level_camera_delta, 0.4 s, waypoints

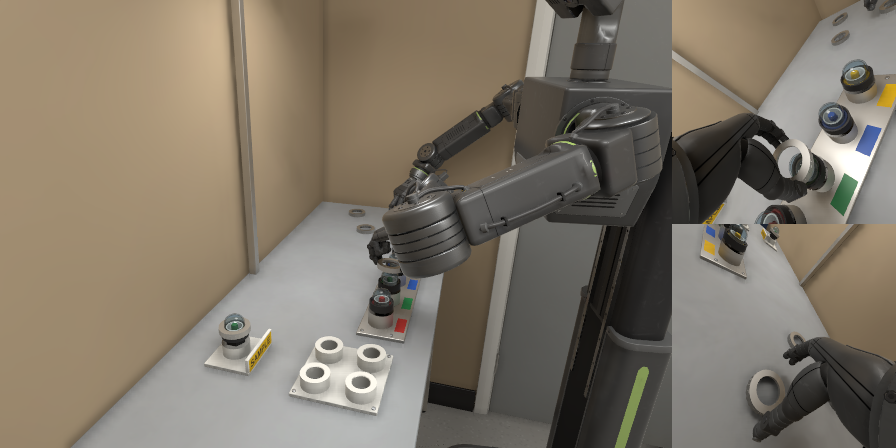R 230 509 1385, 0 100 0, -87 0 -49, 81, tips 13 -10 103, 20 90 104, 5 89 105, -8 33 55, -18 33 50. L 122 443 895, 0 100 0, 76 0 -65, 51, tips 13 -7 104, 20 -70 105, 5 -70 105, -8 -36 47, -18 -35 42. Base. Camera 547, 0 37 93, 100 -1 0

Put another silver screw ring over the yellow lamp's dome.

R500514500500500500488t500509501i500491501m500490500r500500499l500500500 L500515499500500500485t501485499i499507499m500507499r500500500l500500500 B500500500
